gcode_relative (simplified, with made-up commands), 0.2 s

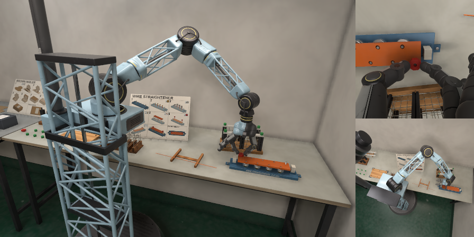R 373 -596 81, 0 0 -100, -5 100 0, 20, tips 0 -22 176, 30 113 166, 0 21 178, -30 116 164. Base. Camera -694 -687 653, 85 38 -36, 41 -91 2

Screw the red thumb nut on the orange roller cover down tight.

G91 G1 X0.0 Y0.0 Z0.0 A-0.2 B-0.1 C-0.3 S4.8
